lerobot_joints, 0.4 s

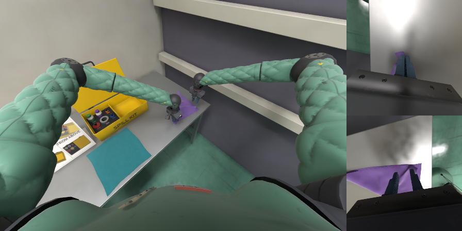R joints 87 42 -115 93 -95 63 -78, 803 -251 63, 0 0 -100, -76 -65 0, 30. L joints 85 18 -118 102 -103 62 -140, 648 -61 28, 0 0 -100, 75 66 0, 2. Torso joints 799. Base. Head -5 52. Camera 142 -10 750, 61 -5 -79, -9 -100 0
{"right_j1.pos": 86.5, "right_j2.pos": 42.1, "right_j3.pos": -114.6, "right_j4.pos": 93.1, "right_j5.pos": -95.0, "right_j6.pos": 63.0, "right_j7.pos": -77.8, "right_grip.pos": 27, "left_j1.pos": 84.8, "left_j2.pos": 18.0, "left_j3.pos": -118.3, "left_j4.pos": 102.4, "left_j5.pos": -103.0, "left_j6.pos": 61.9, "left_j7.pos": -139.9, "left_grip.pos": 2, "t1.pos": 798.8, "forward.pos": 0.0, "left.pos": 0.0, "turn_left.pos": 0.0, "pan.pos": -5.2, "tilt.pos": 51.8}

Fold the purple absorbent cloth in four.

{"right_j1.pos": 83.7, "right_j2.pos": 42.5, "right_j3.pos": -115.7, "right_j4.pos": 93.4, "right_j5.pos": -97.9, "right_j6.pos": 60.1, "right_j7.pos": -77.4, "right_grip.pos": 27, "left_j1.pos": 84.7, "left_j2.pos": 18.0, "left_j3.pos": -118.3, "left_j4.pos": 102.3, "left_j5.pos": -103.1, "left_j6.pos": 61.8, "left_j7.pos": -140.0, "left_grip.pos": 5, "t1.pos": 800.7, "forward.pos": 0.0, "left.pos": 0.0, "turn_left.pos": 0.0, "pan.pos": -5.2, "tilt.pos": 51.8}
